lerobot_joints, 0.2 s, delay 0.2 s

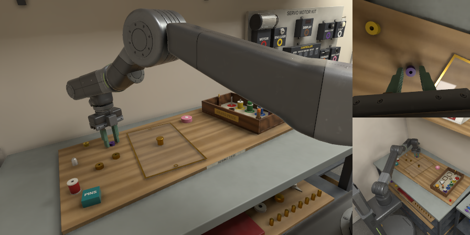R joints -28 81 21 0 78 4, 759 305 28, 0 0 -100, 42 -91 0, 33. Torso joints 522. Base. Camera 27 353 381, 85 -37 -38, -44 -90 -9
{"j1.pos": -28.4, "j2.pos": 80.9, "j3.pos": 21.4, "j4.pos": 0.1, "j5.pos": 77.5, "j6.pos": 3.8, "grip.pos": 30, "t1.pos": 521.8, "forward.pos": 0.0, "left.pos": 0.0, "turn_left.pos": 0.0}

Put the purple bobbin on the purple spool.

{"j1.pos": -28.5, "j2.pos": 81.1, "j3.pos": 21.1, "j4.pos": 0.1, "j5.pos": 77.8, "j6.pos": 3.9, "grip.pos": 12, "t1.pos": 521.8, "forward.pos": 0.0, "left.pos": 0.0, "turn_left.pos": 0.0}
